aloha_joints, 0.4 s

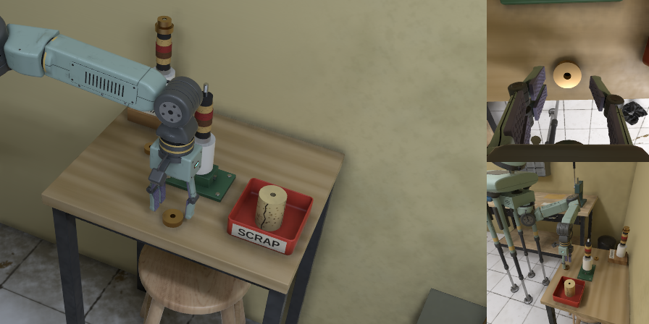R joints -45 105 89 117 76 84 95, 642 -107 46, 0 0 -100, 24 -97 0, 58. Torso joints 560. Camera -56 -686 920, 66 41 -64, 59 -80 10
[-0.791, 1.832, 1.557, 2.049, 1.332, 1.465, 1.655, 0.48, 0.560]

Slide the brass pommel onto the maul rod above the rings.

[-0.792, 1.826, 1.568, 2.051, 1.343, 1.456, 1.647, 0.44, 0.560]
